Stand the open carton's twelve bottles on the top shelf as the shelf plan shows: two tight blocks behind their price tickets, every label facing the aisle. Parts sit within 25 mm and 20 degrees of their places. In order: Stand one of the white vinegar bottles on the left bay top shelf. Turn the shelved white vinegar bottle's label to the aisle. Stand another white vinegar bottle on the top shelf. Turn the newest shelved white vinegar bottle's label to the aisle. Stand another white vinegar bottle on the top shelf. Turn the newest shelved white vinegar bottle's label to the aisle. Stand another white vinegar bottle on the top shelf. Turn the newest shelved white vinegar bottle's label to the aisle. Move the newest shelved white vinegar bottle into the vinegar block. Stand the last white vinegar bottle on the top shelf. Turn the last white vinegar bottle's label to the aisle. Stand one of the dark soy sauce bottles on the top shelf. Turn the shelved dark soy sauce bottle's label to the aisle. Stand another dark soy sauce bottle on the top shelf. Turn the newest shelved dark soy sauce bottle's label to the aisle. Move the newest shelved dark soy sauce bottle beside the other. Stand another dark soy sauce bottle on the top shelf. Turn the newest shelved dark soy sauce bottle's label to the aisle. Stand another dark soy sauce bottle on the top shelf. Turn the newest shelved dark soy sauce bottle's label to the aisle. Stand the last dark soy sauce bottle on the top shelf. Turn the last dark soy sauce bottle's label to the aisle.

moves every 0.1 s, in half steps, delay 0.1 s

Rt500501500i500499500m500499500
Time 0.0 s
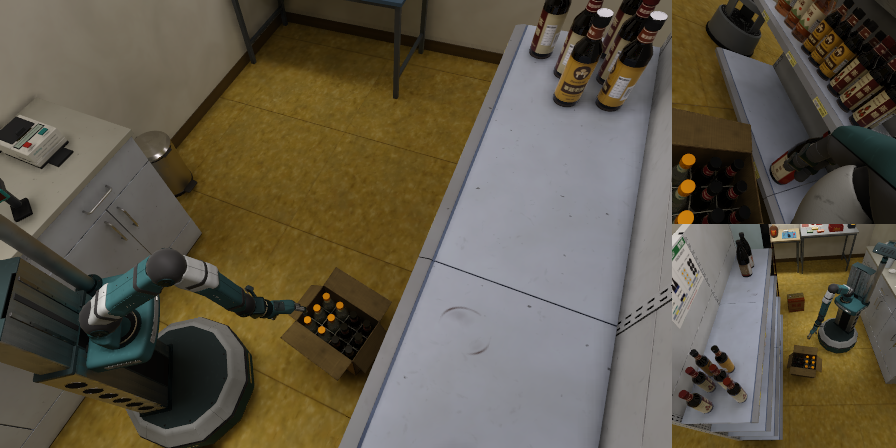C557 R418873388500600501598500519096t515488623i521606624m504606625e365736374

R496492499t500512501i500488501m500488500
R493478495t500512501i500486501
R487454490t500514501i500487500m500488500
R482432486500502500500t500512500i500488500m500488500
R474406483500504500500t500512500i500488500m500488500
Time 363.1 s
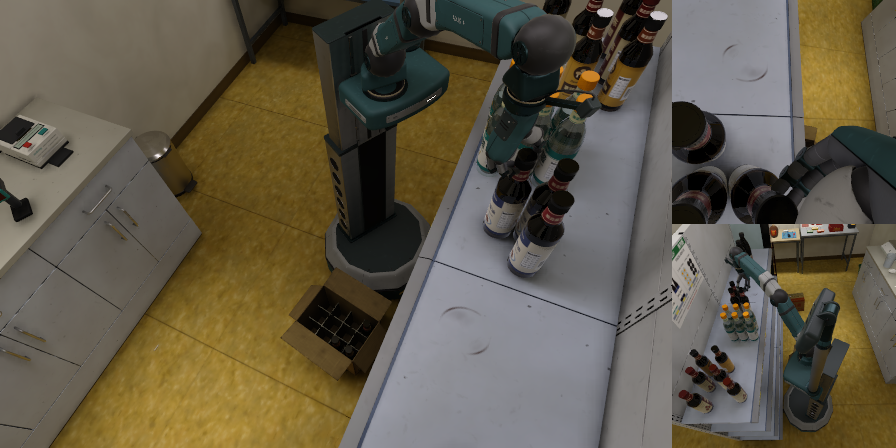C557 R570653377558580517424560476035t514521624i521571625m504570624e533627457

R499500502502516501500
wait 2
Rt502510498i500494499m500498500
Rt501503500i500498500m500499500
Rt500499500i500501500m500501500
Rt500497500i500503500m500504500
Rt500495500i500505500m500506500
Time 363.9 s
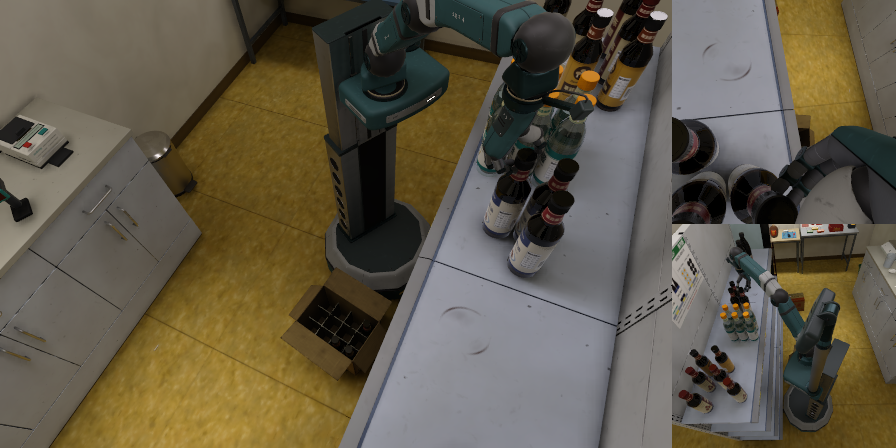C557 R570653377559580514422560482038t514519624i522572625m504571625e533627457

R502498501498500499500t501492500i499509500m500509500
R500486500t501494500
R499470502496500499500t501497500i500504500m500504501
R496456500493498497500m500502501
R490446504491494496500
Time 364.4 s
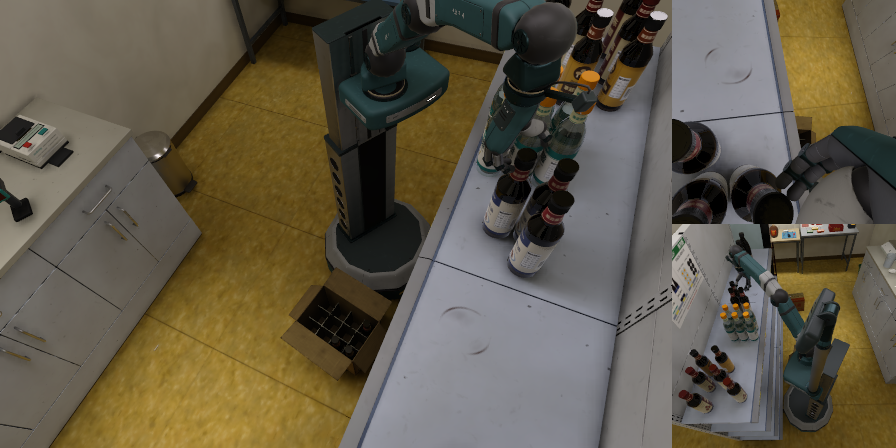C557 R570649377559580512423560481054t515512624i521581625m504581625e533627457

R466454510492482499500
R439470517496468500500
R417486525499454504500t500501500
R402494534498444506500
R402498541496440505500
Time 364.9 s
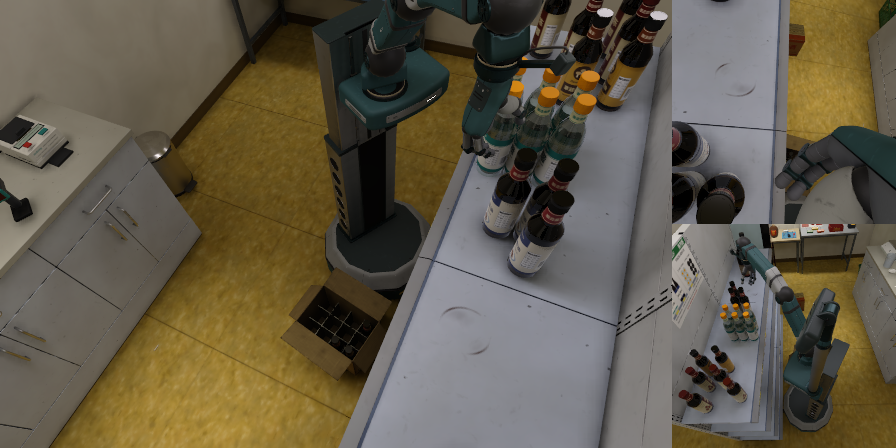C557 R556641382554581524431559458054t515512624i521581625m504581626e528622462

R409498544493440506500
R418498545484444507500
R426498546474446507500
R429496554464446509500
R430496558457446515500
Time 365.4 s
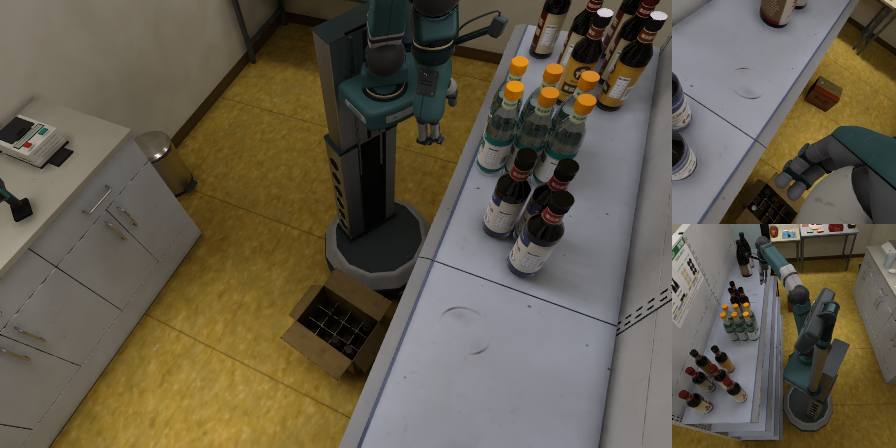C557 R531641396530590532463542417054t515512624i521581625m504581626e517609489

R432496561455446521500
R437498561457448528500
R451498552466460525500
R466498536477474519500
R481500516489486511500
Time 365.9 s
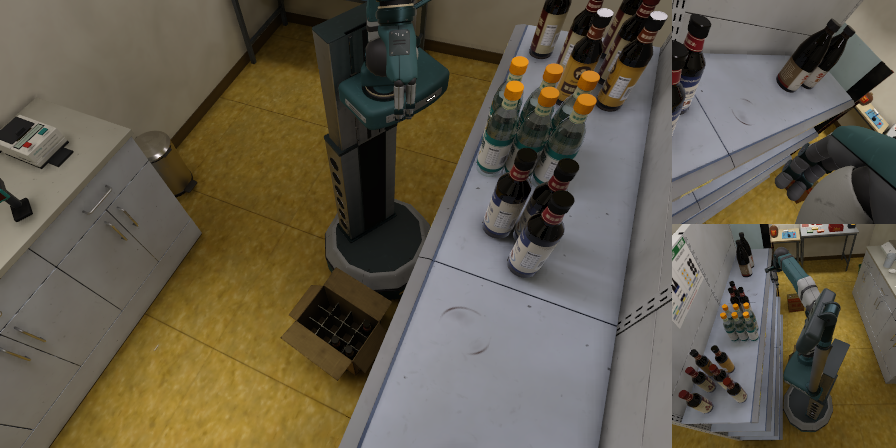C557 R517640409502600507495507400054t515512624i521581625m504581626e515607520

hold
hold
hold
hold
R500504500
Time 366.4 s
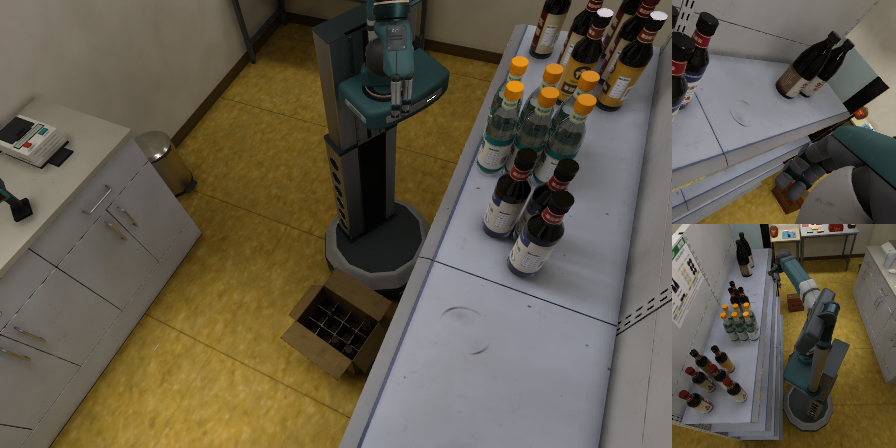C557 R516640410500600506497506400054t515512624i521581625m504581626e516608522

R500510500e499510502
R500518500e500520500
R500524500e500528500
R500530500e500532500
R500536500e500538500
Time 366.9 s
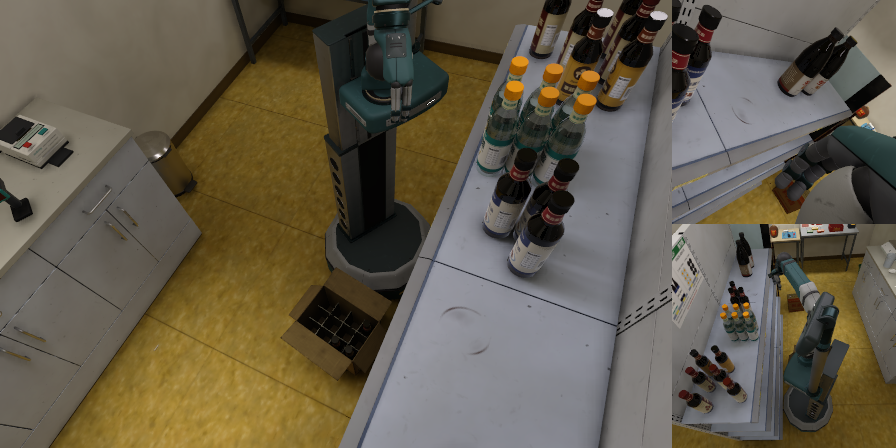C557 R516646410500600506497506400054t515512624i521581625m504581626e516613522

R500542500e499542502
R500548500e499544502
R500554500e500544504
R500550500e499544502
R500544500e499544502
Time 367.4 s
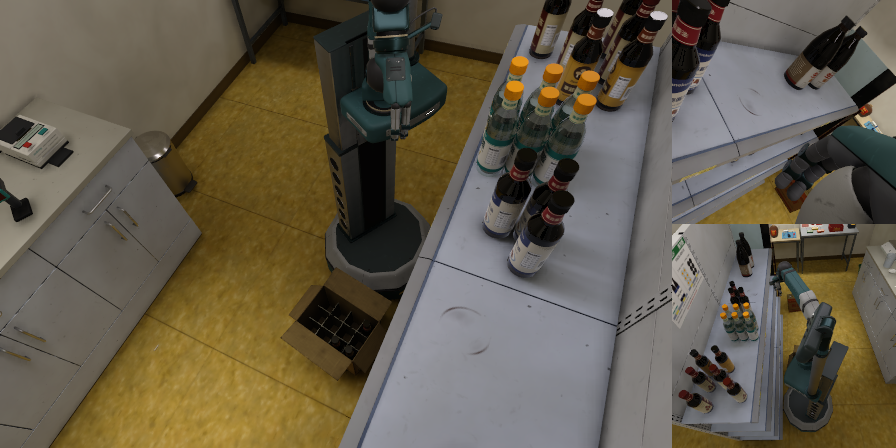C557 R516659410500600506497506400054t515512624i521581625m504581626e516624522

R498542499e500544500
R498546499e500544500
R500546500e499544502
R500542500e500544500
R500540500e500544500
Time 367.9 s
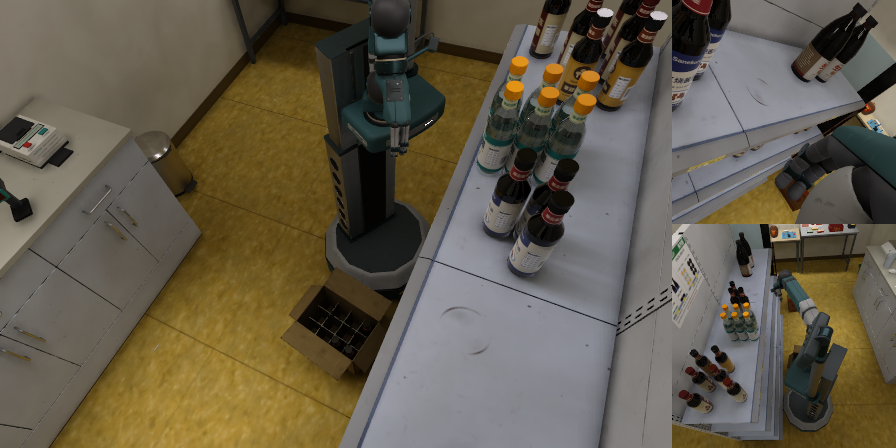C557 R516670410500600506497506400054t515512624i521581625m504581626e516636522

R500544500e500544500
R500544500e500544500
R500544500e499544502
R500542500e500542500
R500542500e500542500
